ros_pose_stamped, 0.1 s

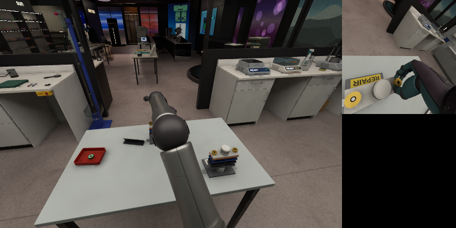R 728 -35 157, 0 0 -100, 65 -76 0, 17, tips 14 30 124, 24 61 125, 6 63 125, -10 43 56, -22 42 51. Base. Camera 29 131 673, 81 -22 -54, -26 -97 0
pose: {position: {x: 0.7279, y: -0.0346, z: 0.1566}, orientation: {x: 0.939, y: 0.344, z: 0.001, w: 0.000}}
gripper: {position: 0.0172}
thumb: {thumb_x: 0.0143, thumb_y: 0.0296, thumb_z: 0.1241}
index: {index_x: 0.0242, index_y: 0.0606, index_z: 0.1251}
middle: {middle_x: 0.0058, middle_y: 0.0630, middle_z: 0.1254}
ring: {ring_x: -0.0099, ring_y: 0.0430, ring_z: 0.0558}
little: {little_x: -0.0218, little_y: 0.0421, little_z: 0.0508}
base: {forward: 0.0000, left: 0.0000, turn_left: 0.000}

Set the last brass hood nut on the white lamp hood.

pose: {position: {x: 0.7281, y: -0.0338, z: 0.1560}, orientation: {x: 0.936, y: 0.352, z: 0.001, w: 0.001}}
gripper: {position: 0.0021}
thumb: {thumb_x: 0.0172, thumb_y: 0.0405, thumb_z: 0.1210}
index: {index_x: 0.0231, index_y: 0.0548, index_z: 0.1230}
middle: {middle_x: 0.0058, middle_y: 0.0581, middle_z: 0.1233}
ring: {ring_x: -0.0100, ring_y: 0.0433, ring_z: 0.0557}
little: {little_x: -0.0211, little_y: 0.0413, little_z: 0.0514}
